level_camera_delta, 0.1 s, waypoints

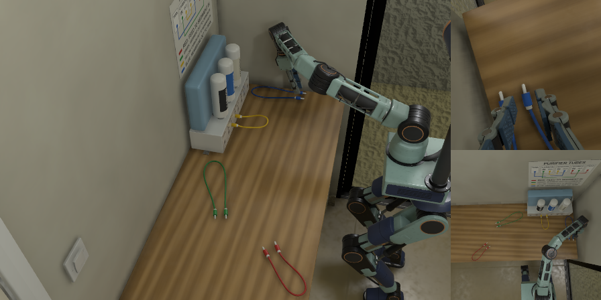R 243 1399 1768, 31 94 -12, -36 0 -93, 30. Base. Camera 1472, -4 71 70, 100 6 0

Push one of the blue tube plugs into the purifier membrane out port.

R499523501500498500500 B500500500
